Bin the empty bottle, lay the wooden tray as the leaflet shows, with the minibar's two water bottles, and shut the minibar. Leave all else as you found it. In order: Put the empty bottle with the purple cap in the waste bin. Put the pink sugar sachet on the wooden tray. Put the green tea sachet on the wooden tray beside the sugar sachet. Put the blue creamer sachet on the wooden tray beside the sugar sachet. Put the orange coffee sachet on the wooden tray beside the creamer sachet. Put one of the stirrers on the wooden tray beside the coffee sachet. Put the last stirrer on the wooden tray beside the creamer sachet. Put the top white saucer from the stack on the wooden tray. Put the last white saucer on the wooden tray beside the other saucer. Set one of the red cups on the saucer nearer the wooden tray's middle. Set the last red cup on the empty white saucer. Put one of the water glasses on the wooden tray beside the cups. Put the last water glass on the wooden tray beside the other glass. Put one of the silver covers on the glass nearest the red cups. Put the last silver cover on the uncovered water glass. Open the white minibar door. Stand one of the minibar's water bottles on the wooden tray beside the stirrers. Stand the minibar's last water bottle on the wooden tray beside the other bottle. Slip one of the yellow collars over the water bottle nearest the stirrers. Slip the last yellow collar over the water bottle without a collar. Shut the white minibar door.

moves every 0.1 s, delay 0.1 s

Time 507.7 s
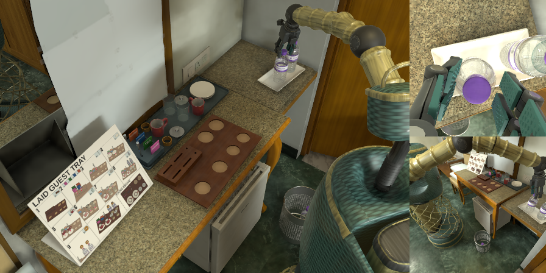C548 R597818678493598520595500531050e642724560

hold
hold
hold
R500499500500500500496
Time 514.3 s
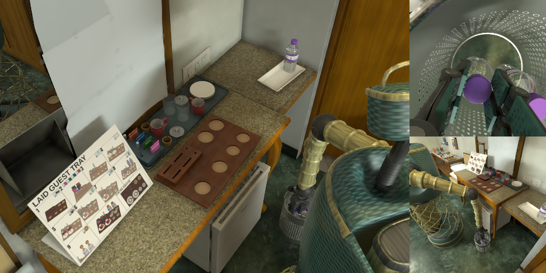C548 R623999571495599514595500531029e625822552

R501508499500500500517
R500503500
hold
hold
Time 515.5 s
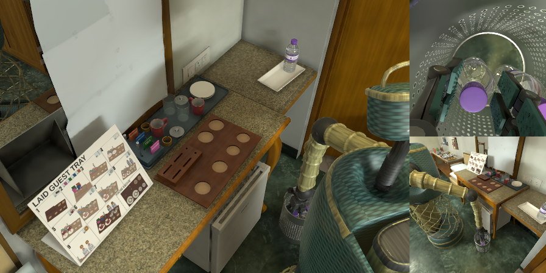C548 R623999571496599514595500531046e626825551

hold
hold
hold
hold
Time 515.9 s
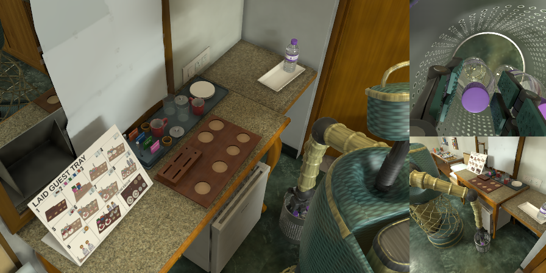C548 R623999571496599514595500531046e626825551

hold
R500484500
R500466500
R500453502
R500448501
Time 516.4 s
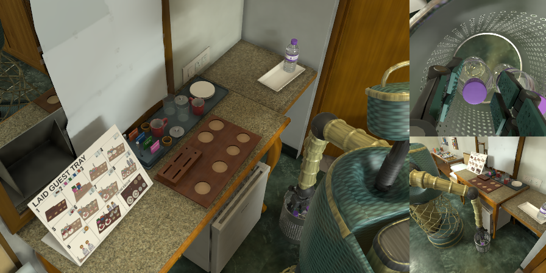C548 R623995571495599514595500531046e624818553

R499446501
R499444500
R498444500
R497444501
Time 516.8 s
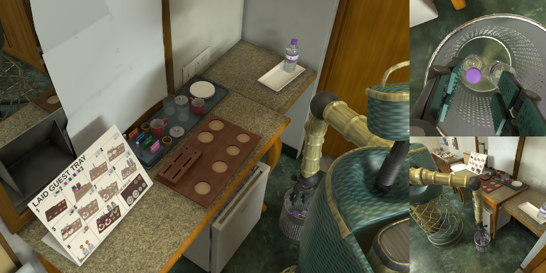C548 R623971571495599514595500531046e620795559

R497446500
R496445500
R496445500
R496444501
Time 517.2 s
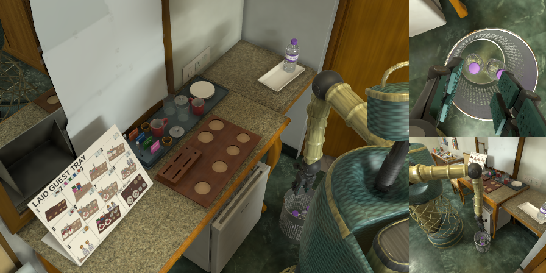C548 R622947571495599514595500531046e618770561

R496445501
R496445501
R496445500
R495445500
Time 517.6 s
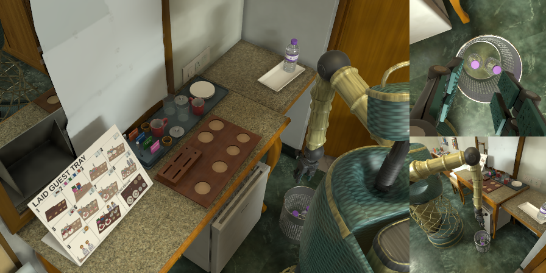C548 R621923571495599514595500531046e618746558

R495445500
R496444501
R496444501
R496446500
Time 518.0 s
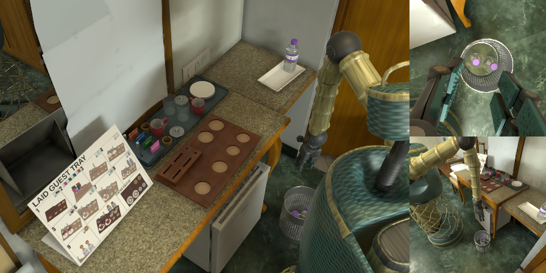C548 R619899571495599514595500531046e621722552

R496445500
R495445501
R494445501500501500500
R493446502499502500500
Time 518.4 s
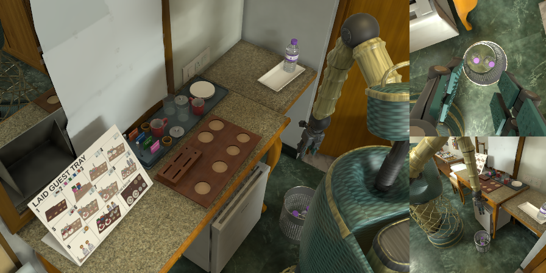C548 R617874571495599514595500531046e626699541

R491446503499504500500
R489447504499505500500
R485449506499507500500
R481450508499509500540
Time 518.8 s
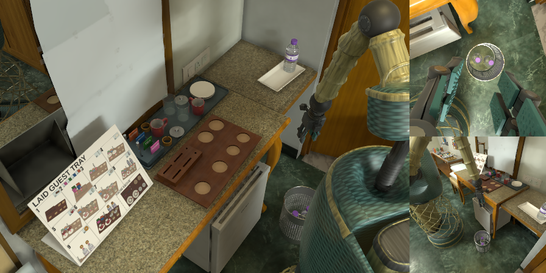C548 R613851572496599514596500526046e631680527

R477452510499512500540e501475469
R474456512498515501540e496482472
R472463514498518501540e487489476
R470470515498519501528e481495481
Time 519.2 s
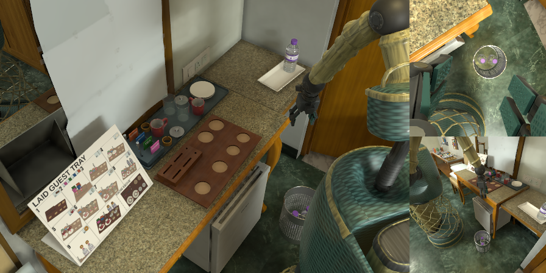C548 R604829576498599513600501508084e631669513

R470478514498518501500
R472483514498518501500
R473487514499519501500e479507494
R473490513499518501500e487507501
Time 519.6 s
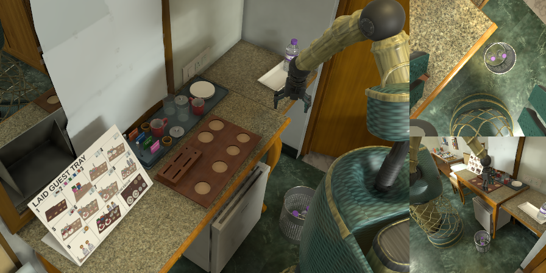C548 R591818582500600510598502480112e621669506

R473491513498518501500e494507507
R474491514498519501500e493508507
R473491514498519501500e494509508
R472491513499518501500e498509510
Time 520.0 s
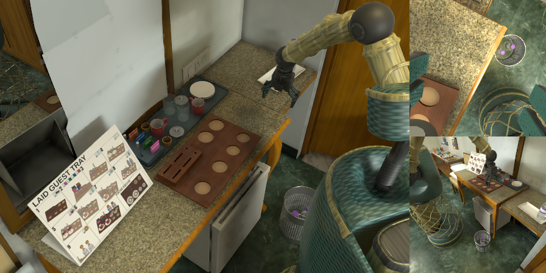C548 R579814588501600507588502452112e616672507

R473491513499518501500e501509513
R474491513498518501500e500510514
R472490514498518502500e496510512
R471490514499519501500e495512512
